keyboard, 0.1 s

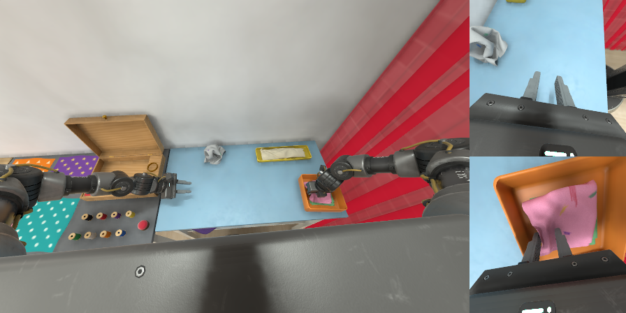R 413 794 291, 11 99 10, 99 -11 -1, 28. L -229 733 293, 70 69 20, 8 21 -98, 30. Base. Head -5 57. Camera 838, 0 84 54, 100 0 0

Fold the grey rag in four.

R> r1
